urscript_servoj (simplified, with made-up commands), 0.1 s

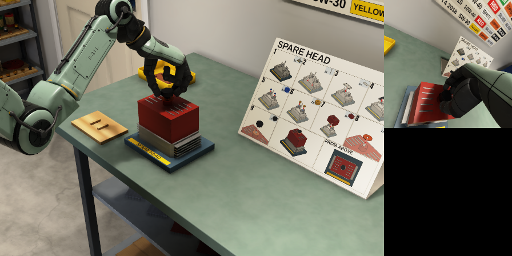R joints -5 28 95 -24 -93 34, 719 -17 187, 0 -1 -100, 80 -60 0, 31, tips 19 31 149, 31 81 150, 7 81 150, -14 52 68. Torso joints 752. Base. Camera -167 -759 785, 68 51 -53, 59 -80 0
servoj([-0.0803, 0.4844, 1.6557, -0.4148, -1.6216, 0.5890])
rq_move(186)
set_thumb([0.019, 0.031, 0.149])
set_index([0.031, 0.081, 0.150])
set_middle([0.007, 0.081, 0.150])
set_ring([-0.014, 0.052, 0.068])
set_torso([0.752])
set_base([0.000, 0.000, 0.0000])

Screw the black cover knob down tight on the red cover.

servoj([-0.0021, 0.4505, 1.7128, -0.1848, -1.5452, 0.2602])
rq_move(163)
set_thumb([0.019, 0.026, 0.149])
set_index([0.031, 0.086, 0.150])
set_middle([0.008, 0.086, 0.150])
set_ring([-0.014, 0.051, 0.073])
set_base([0.000, 0.000, 0.0003])
